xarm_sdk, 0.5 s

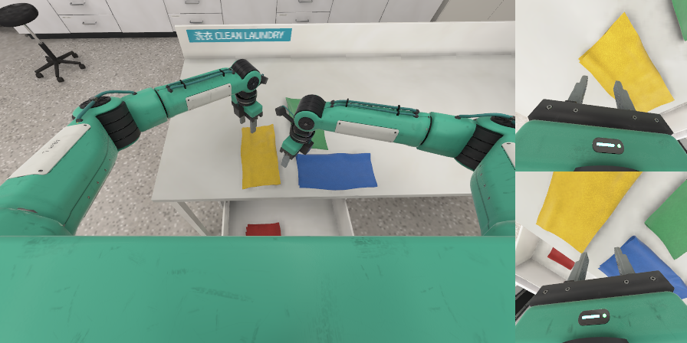R 523 -109 882, -1 12 -99, 77 -63 -8, 50. L 673 37 880, 0 0 -100, -75 -67 0, 51. Base. Head 0 60. Camera 123 -1 1493, 49 0 -87, 0 -100 0
right.set_servo_cartesian([522.9, -108.8, 882.3, -175.3, -5.0, 50.5])
right.set_gripper_position(389)
left.set_servo_cartesian([673.2, 36.9, 879.8, -179.7, 0.1, -48.3])
left.set_gripper_position(391)
base.move(0.0, 0.0, 0.0)
head.move(0.0, 60.1)

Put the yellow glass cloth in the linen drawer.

right.set_servo_cartesian([553.8, -96.3, 878.5, -178.2, -2.3, 70.2])
right.set_gripper_position(434)
left.set_servo_cartesian([641.6, 54.7, 876.7, -179.8, 0.3, -68.0])
left.set_gripper_position(437)
base.move(0.0, -0.1, 0.0)
head.move(0.0, 59.9)
